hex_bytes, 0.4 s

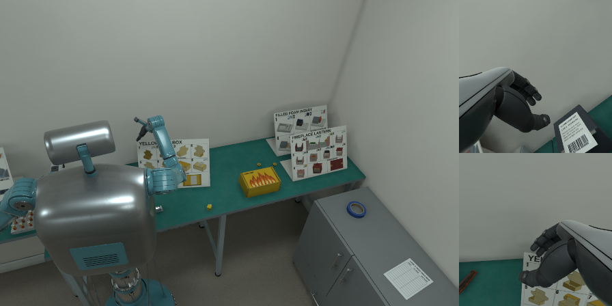R -424 1128 1329, -59 80 -10, 8 18 98, 43, tips 15 18 125, 21 76 125, 4 76 126. L -817 1256 1166, -19 83 53, 27 56 -78, 31, tips 15 -24 124, 21 -70 126, 4 -70 125. Base. Camera 1472, 4 68 74, 100 -6 0

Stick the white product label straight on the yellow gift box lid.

8008008008008008008BF800800800800800800800800800800800800800800800ADB80080080080080080080080080080E8D4805
